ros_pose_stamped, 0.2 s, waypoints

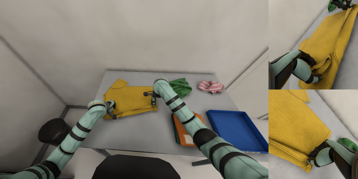R 486 -87 29, -42 0 -91, 91 0 -42, 0, tips 13 32 105, 18 41 105, 3 40 105. L 430 176 21, 0 0 -100, -100 10 0, 32, tips 12 -16 104, 18 -61 105, 3 -60 105. Base. Camera 119 7 605, 65 6 -76, 8 -100 -1
right_pose: {position: {x: 0.4865, y: -0.0874, z: 0.0295}, orientation: {x: -0.690, y: -0.691, z: 0.153, w: 0.150}}
right_gripper: {position: 0.0000}
right_thumb: {thumb_x: 0.0132, thumb_y: 0.0320, thumb_z: 0.1048}
right_index: {index_x: 0.0184, index_y: 0.0411, index_z: 0.1052}
right_middle: {middle_x: 0.0032, middle_y: 0.0400, middle_z: 0.1046}
left_pose: {position: {x: 0.4296, y: 0.1759, z: 0.0209}, orientation: {x: -0.672, y: 0.740, z: 0.000, w: 0.001}}
left_gripper: {position: 0.0322}
left_thumb: {thumb_x: 0.0124, thumb_y: -0.0159, thumb_z: 0.1043}
left_index: {index_x: 0.0179, index_y: -0.0610, index_z: 0.1050}
left_middle: {middle_x: 0.0033, middle_y: -0.0604, middle_z: 0.1050}
base: {forward: 0.0000, left: 0.0000, turn_left: 0.000}

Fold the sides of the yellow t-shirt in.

right_pose: {position: {x: 0.4865, y: -0.0873, z: 0.0294}, orientation: {x: -0.690, y: -0.691, z: 0.153, w: 0.150}}
right_gripper: {position: 0.0005}
right_thumb: {thumb_x: 0.0180, thumb_y: 0.0674, thumb_z: 0.0843}
right_index: {index_x: 0.0141, index_y: 0.0179, index_z: 0.0911}
right_middle: {middle_x: 0.0043, middle_y: 0.0290, middle_z: 0.0975}
left_pose: {position: {x: 0.4326, y: 0.1753, z: 0.0213}, orientation: {x: -0.672, y: 0.740, z: 0.000, w: 0.001}}
left_gripper: {position: 0.0245}
left_thumb: {thumb_x: 0.0124, thumb_y: -0.0199, thumb_z: 0.1042}
left_index: {index_x: 0.0179, index_y: -0.0570, index_z: 0.1050}
left_middle: {middle_x: 0.0033, middle_y: -0.0555, middle_z: 0.1050}
